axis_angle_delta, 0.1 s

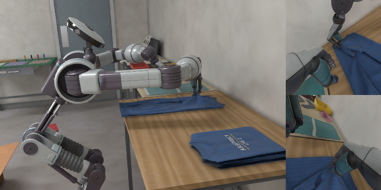R 874 85 59, -2 -2 -100, 65 76 -3, 0, tips 21 47 154, 29 64 155, 4 59 153. L 691 186 119, -1 -1 -100, -100 8 1, 31, tips 21 -33 153, 30 -83 154, 6 -84 154. Base. Camera 163 -1666 608, 18 94 -28, 98 -20 -5

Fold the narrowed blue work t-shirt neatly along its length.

right position: 0.0 0.2 -0.2; rotation: -0.07 0.23 0.97 0.4; thumb: 0.5 3.9 -1.8; index: -0.1 -2.7 -1.3; middle: 0.2 -0.9 -0.5
left position: 0.0 0.0 0.0; gripper: 3.1; thumb: 0.0 0.0 0.0; middle: 0.0 0.0 0.0
base: 0.0 0.0 0.0
